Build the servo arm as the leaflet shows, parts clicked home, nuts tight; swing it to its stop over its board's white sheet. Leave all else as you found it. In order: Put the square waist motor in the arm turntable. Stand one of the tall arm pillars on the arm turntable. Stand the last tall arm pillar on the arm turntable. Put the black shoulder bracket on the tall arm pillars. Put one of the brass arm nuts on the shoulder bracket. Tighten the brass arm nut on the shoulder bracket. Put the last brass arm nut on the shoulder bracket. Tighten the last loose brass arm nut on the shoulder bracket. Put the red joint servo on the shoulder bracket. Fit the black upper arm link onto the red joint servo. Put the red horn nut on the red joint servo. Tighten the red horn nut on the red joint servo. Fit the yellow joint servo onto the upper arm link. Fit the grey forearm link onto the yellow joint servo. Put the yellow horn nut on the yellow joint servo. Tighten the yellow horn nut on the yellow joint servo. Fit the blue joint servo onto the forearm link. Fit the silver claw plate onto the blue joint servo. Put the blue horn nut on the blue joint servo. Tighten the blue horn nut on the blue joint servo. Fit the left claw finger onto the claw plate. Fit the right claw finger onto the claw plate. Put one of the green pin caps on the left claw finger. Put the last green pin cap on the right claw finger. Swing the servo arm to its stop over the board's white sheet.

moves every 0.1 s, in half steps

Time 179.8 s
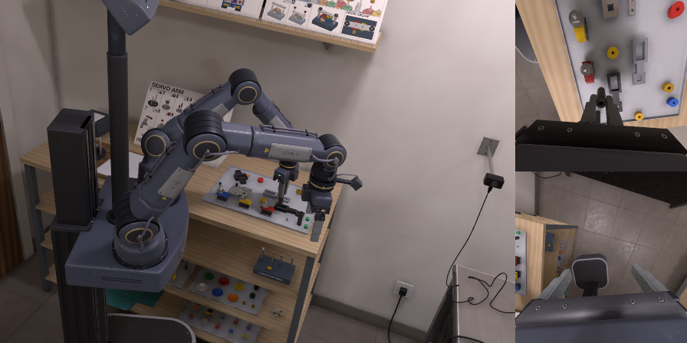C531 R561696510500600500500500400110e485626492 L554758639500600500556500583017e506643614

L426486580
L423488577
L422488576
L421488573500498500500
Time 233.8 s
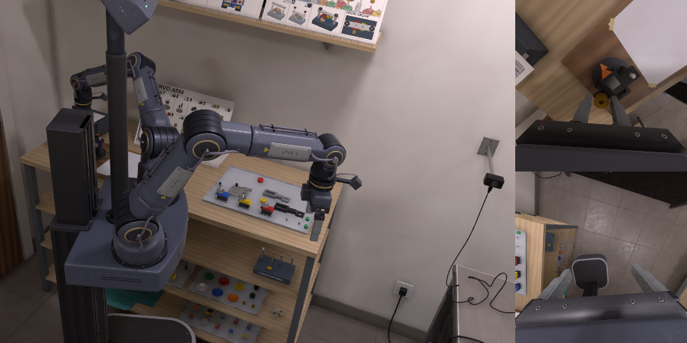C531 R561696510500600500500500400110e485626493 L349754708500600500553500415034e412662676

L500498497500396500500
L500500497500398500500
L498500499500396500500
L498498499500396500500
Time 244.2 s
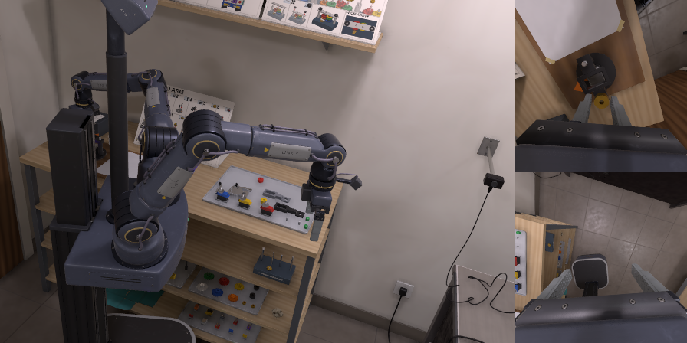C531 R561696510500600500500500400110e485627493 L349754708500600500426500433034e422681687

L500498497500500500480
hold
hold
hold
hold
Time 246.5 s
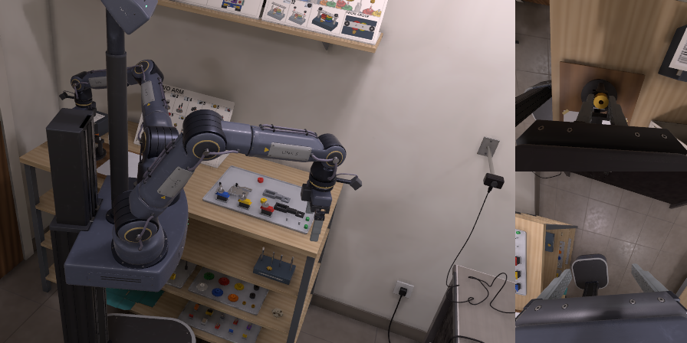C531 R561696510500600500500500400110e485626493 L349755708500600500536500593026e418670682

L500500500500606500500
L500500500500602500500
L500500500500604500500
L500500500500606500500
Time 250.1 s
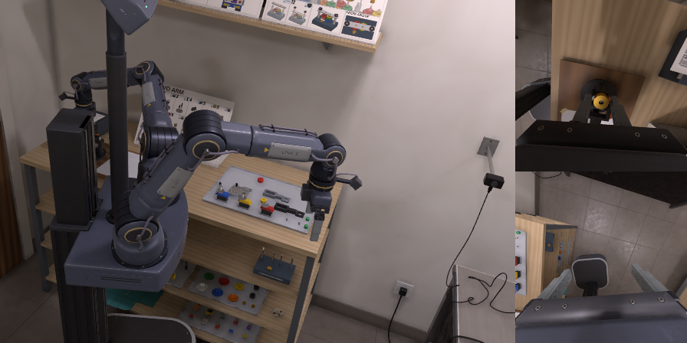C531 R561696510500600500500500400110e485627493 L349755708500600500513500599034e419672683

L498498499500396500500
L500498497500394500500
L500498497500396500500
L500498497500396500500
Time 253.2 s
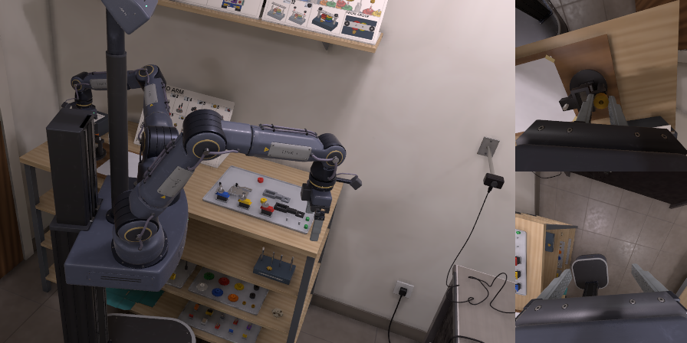C531 R561696510500600500500500400110e485626493 L349755708500600500428500570026e421676685

L498498499500604500500
L498498499500606500500e494490495
L498498499500604500500
L498498499500604500500
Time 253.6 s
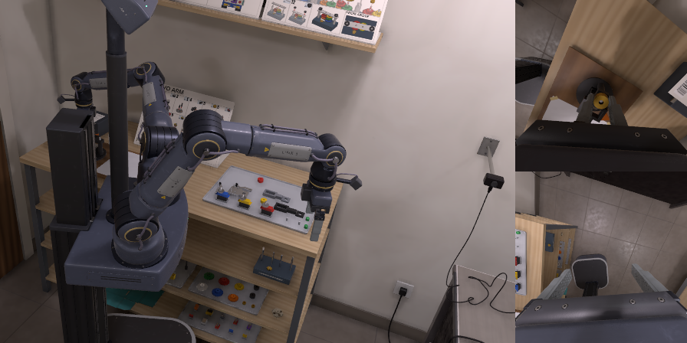C531 R561696510500600500500500400110e485626493 L349755708500600500498500600026e419673684

L498498499500604500500
L498498499500604500500
L498498499500602500500e494494495
L498498499500604500500
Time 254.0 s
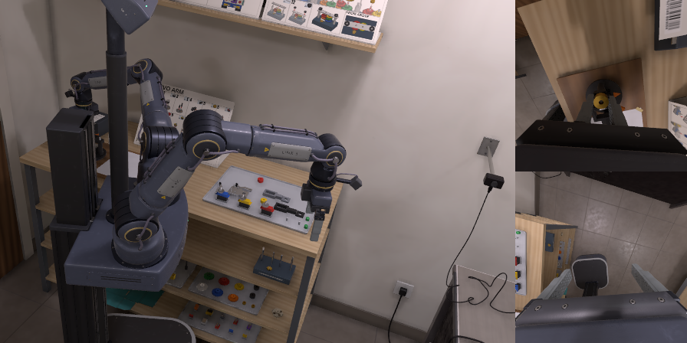C531 R561696510500600500500500400110e485626493 L349755708500600500569500572026e418670682

L500498500500606500500
L500498500500604500500
L500498500500604500500
L500498500500604500500
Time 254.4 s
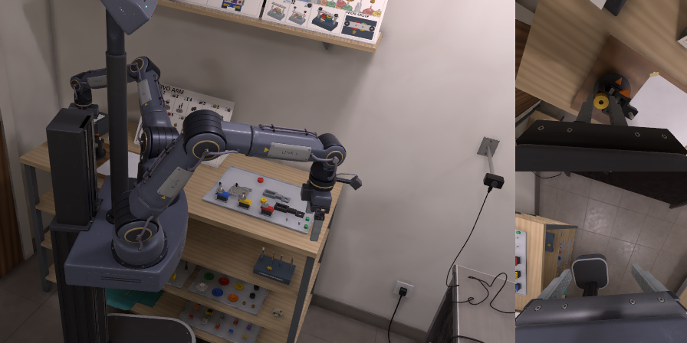C531 R561696510500600500500500400110e485627493 L349755708500600500600500501026e415667680

L500498500500602500500
L500498500500602500500
L500498500500602500500
L500498500500606500500e492490491
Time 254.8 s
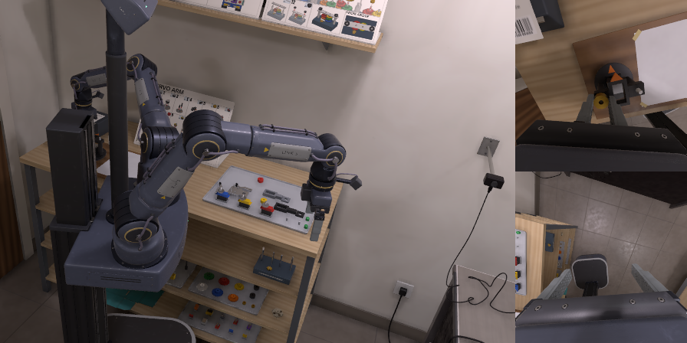C531 R561696510500600500500500400110e485627493 L349755708500600500572500431026e413664677

L500498500501604498500
L500498500501604498500
L501498498500596500514
L501498498500560500508
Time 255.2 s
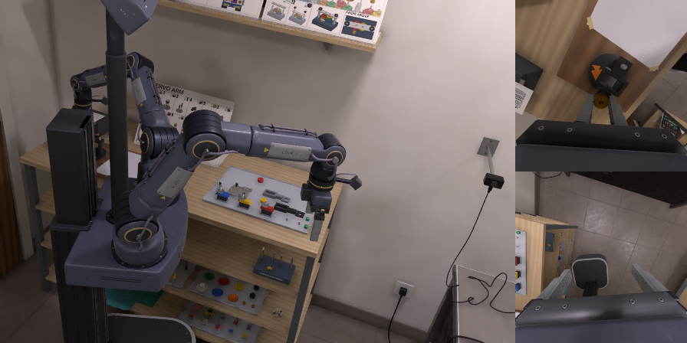C531 R561695510500600500500500400110e485627493 L349755708500600500504500400026e410662675

hold
hold
L501498498501500498500
hold
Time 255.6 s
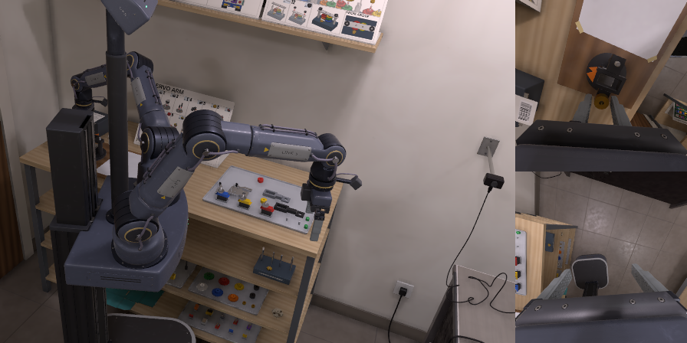C531 R561696510500600500500500400110e485627493 L349755708500600500494500400034e410661675

L497498498500492500500
L498498499500456500500
L500498497500418500500
L500498497500400500500e516514515
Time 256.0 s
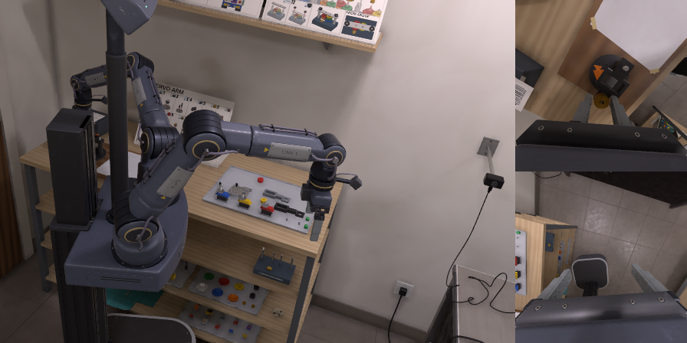C531 R561696510500600500500500400110e485627493 L349755708500600500526500404034e411662675

L500498497500398500500
L501498498500396500500
L498498499500396500500
L498500499500396500500
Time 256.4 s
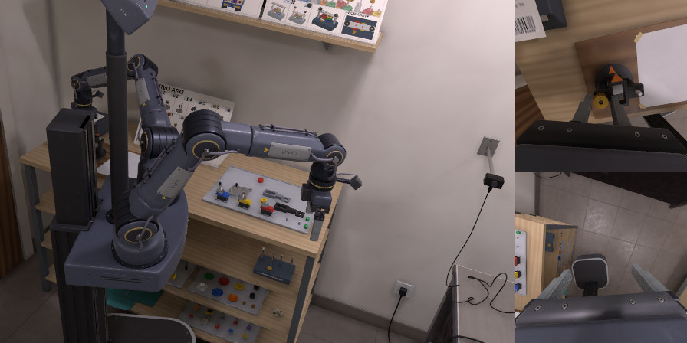C531 R561696510500600500500500400110e485627493 L349755708500600500586500450034e414665678

L500500497500396500500
L500498497500394500500
L500498497500396500500e511516511
L500498497500396500500
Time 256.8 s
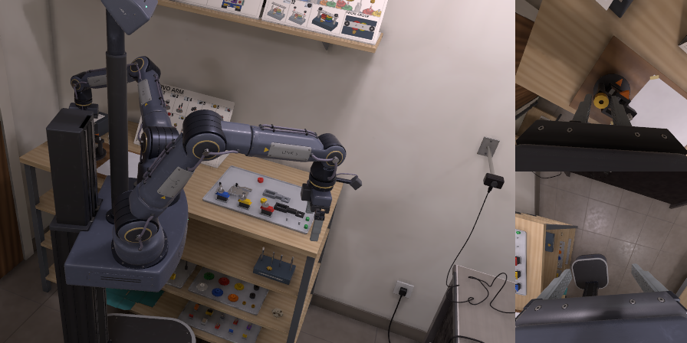C531 R561696510500600500500500400110e485627493 L349755708500600500597500526034e416668680

L500500497501396498500
L498500499501394498500
L500498500500396500500
L500498497500396500500e511516511
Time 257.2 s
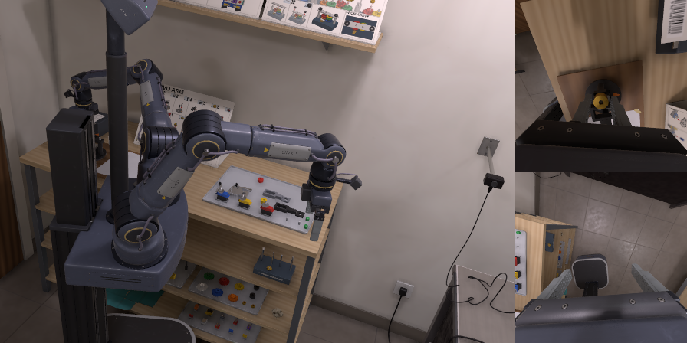C531 R561695510500600500500500400110e485627493 L349755708500600500549500587034e418670682

L500498497500398500500
L498500499500398500500
L498498499500398500500
L500498497500396500500
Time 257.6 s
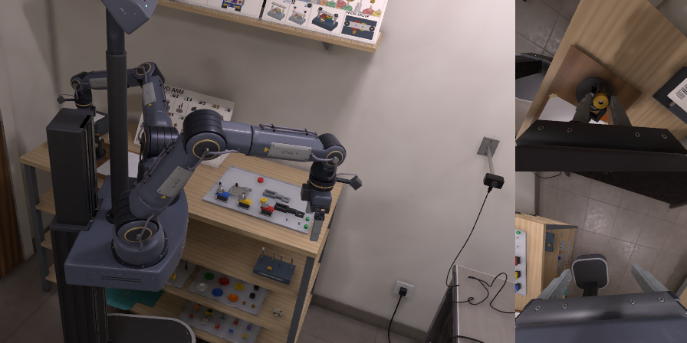C531 R561696510500600500500500400110e485626493 L349755708500600500484500599034e419674684

L500498497500396500500e510518507
L500500497500396500500
L498500499502396501500
L498498499502396501500
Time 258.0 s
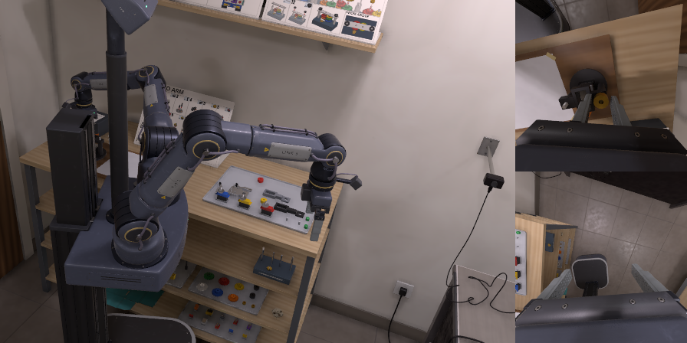C531 R561696510500600500500500400110e485626493 L349755708500600500414500551034e421677685

L500498497500402500500
L500498497500440500500
hold
hold
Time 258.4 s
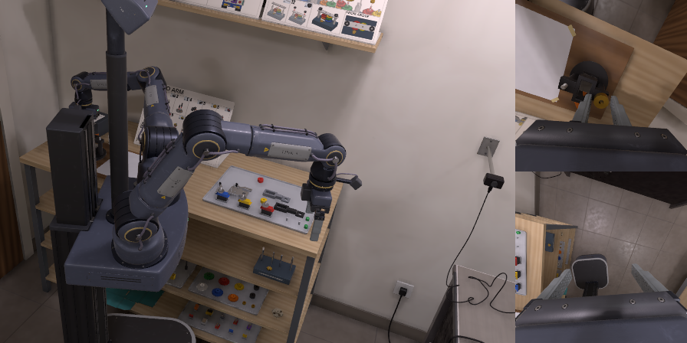C531 R561696510500600500500500400110e485626493 L349755708500600500400500506034e421678686

L498498499500500500480
hold
hold
hold
hold
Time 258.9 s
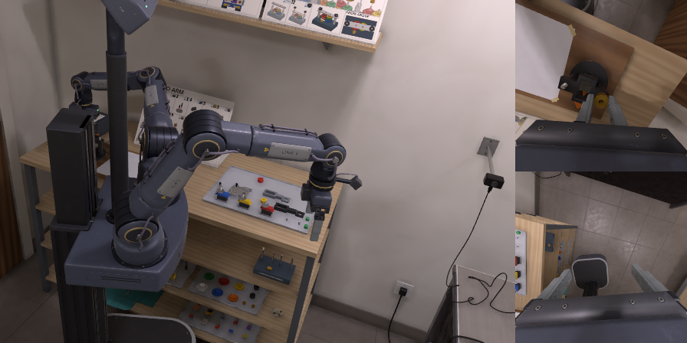C531 R561696510500600500500500400110e485626493 L349755708500600499400500505026e421678686

hold
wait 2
L500500497500546500500e500500500
L500500497500592500500
L500500497500608500500
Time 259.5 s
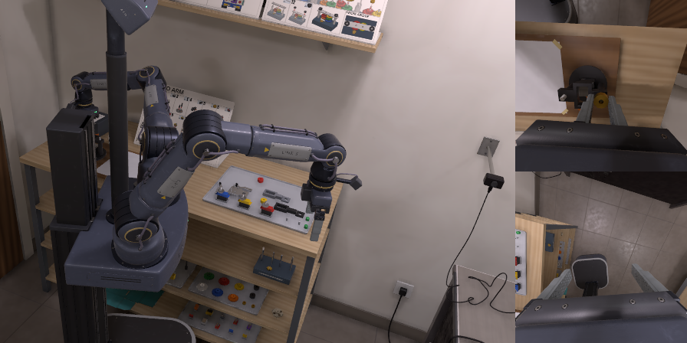C531 R561696510500600500500500400110e485627493 L349755708500600500408500538026e421677685

L500500497500610500500
L500500497500608500500e495490496
L498500499500606500500
L498500499500610500500
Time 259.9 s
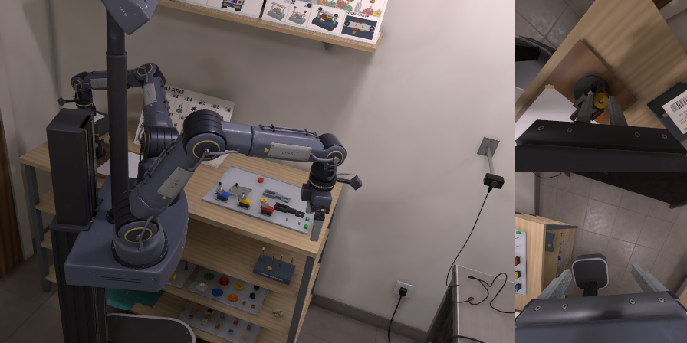C531 R561696510500600500500500400110e485627493 L349755708499600500474500597026e420674684

L498500499500610500500
L498500499498610499500e492490494
L498500499498610499500
L498500499500610500500
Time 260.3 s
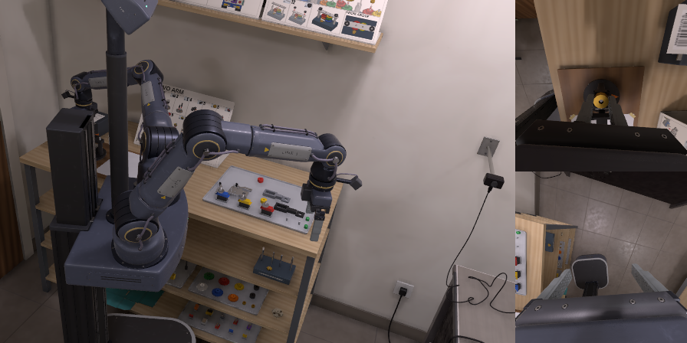C531 R561696510500600500500500400110e485626493 L349755708500600500544500590026e418671683

L498500499500610500500
L498500499500610500500
L500500500500612500500e495490494
L500500500500610500500
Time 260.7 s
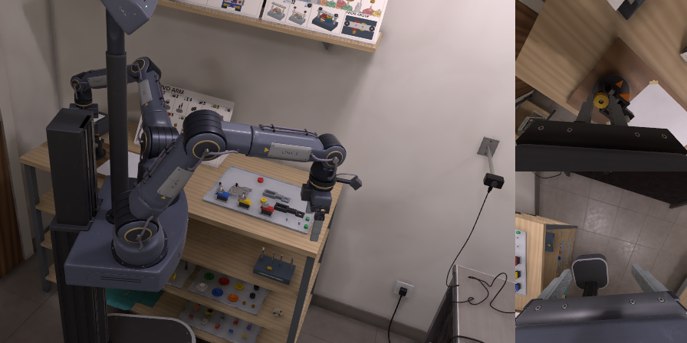C531 R561696510500600500500500400110e485626493 L349755708500600500596500527026e416668681

L500500500501600498500
L500500500501566498500
hold
hold
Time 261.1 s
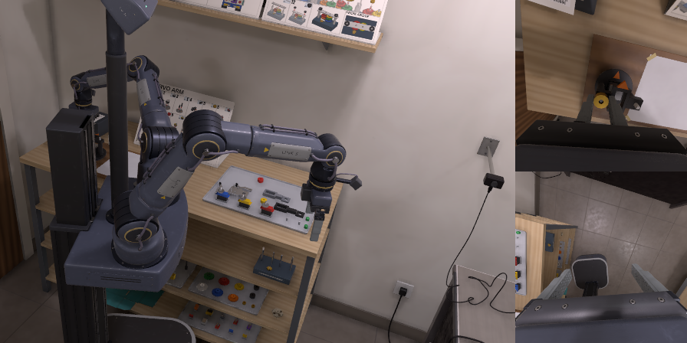C531 R561696510500600500500500400110e485626493 L349755708500600500598500479026e415666679

L500500500500500500500
L500500500500502500500
L500500500500508500500
L500500500500516500500
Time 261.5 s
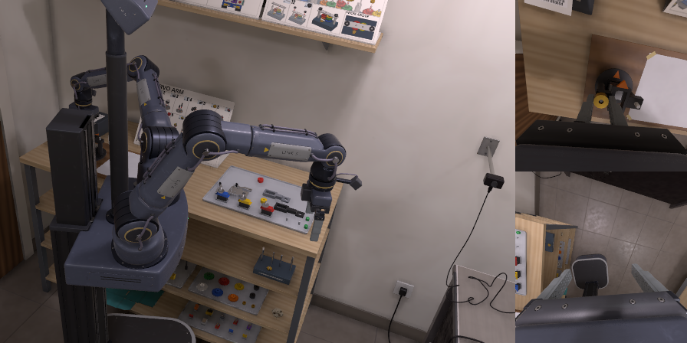C531 R561696510500600500500500400110e485626493 L349755708500600500597500474026e415666679

L500500500500522500500
L500500500501522498500
L500500500501522498500
L500500500500522500500
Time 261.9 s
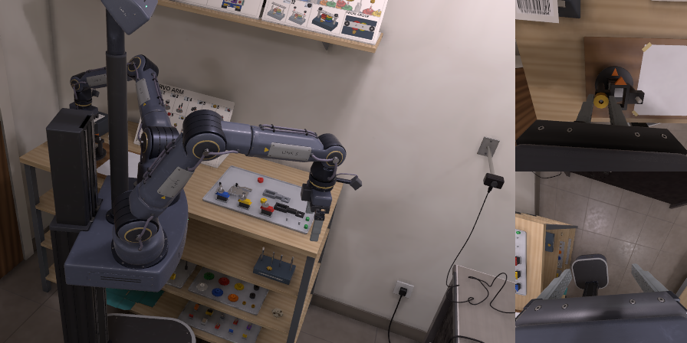C531 R561696510500600500500500400110e485626493 L349755708500600500592500461026e414665679

L500500500500522500500
L500500500500522500500
L500500500501522498500
L500500500501522498500
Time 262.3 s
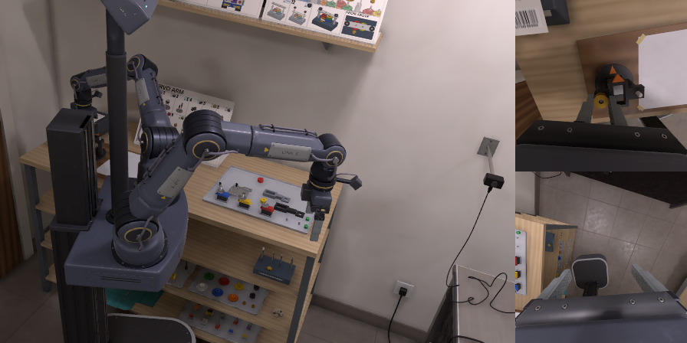C531 R561696510500600500500500400110e485626493 L349755708500600500583500444026e413665678

L500500500500522500500
L500500500500522500500
L500498500500522500500
L500498500501522498500
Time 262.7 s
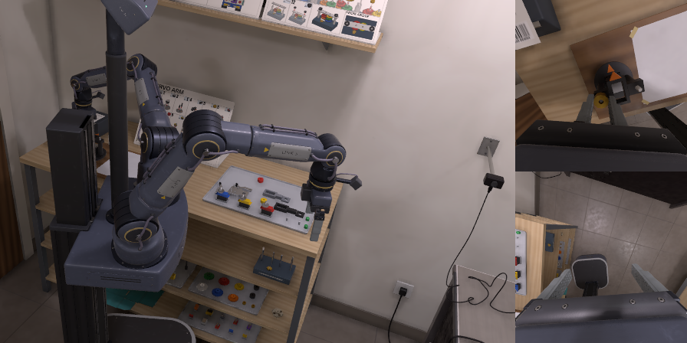C531 R561696510500600500500500400110e485626493 L349755708500600500574500433026e413664678

L500498500501522498500
L500498500500522500500
L500498500500518500500
L500498497502512501500
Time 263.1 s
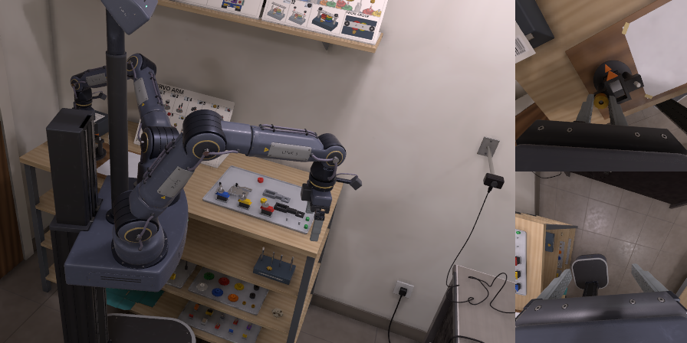C531 R561696510500600500500500400110e485626493 L349755708500600500563500422026e412664677

L500498497502508501500
L498498499500508500500
L498498499500508500500
L498498499500510500500e502504504
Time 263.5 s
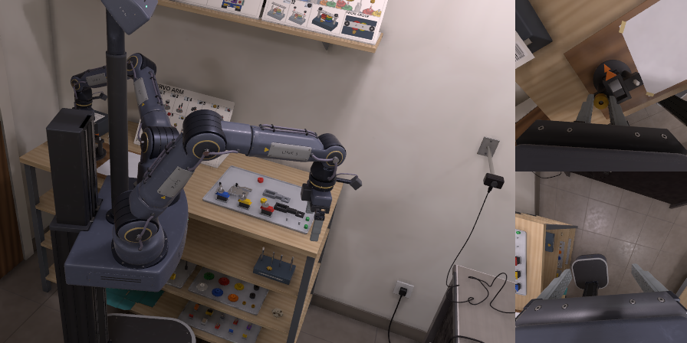C531 R561696510500600500500500400110e485626493 L349755708500600500559500419026e412663677

L498498499500514500500
L498498499500520500500
L498498499500522500500
L497498498500522500500
